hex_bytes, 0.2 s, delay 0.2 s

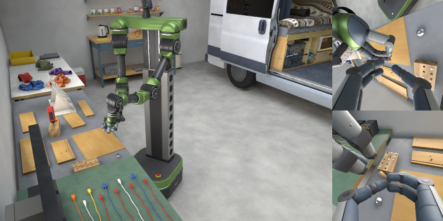R -394 867 1492, -48 59 -65, -79 4 61, 0, tips 0 -7 128, 12 7 131, -12 5 129. L -375 811 1459, -37 74 55, 10 63 -77, 16, tips 0 17 145, 12 -16 146, -12 -16 147. Base. Camera 1045, 0 43 90, 100 1 0

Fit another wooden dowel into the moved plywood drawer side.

800800800800800800FFF8008008008008008008008008007F0807807827838810E01800800800800800800800800800800800800
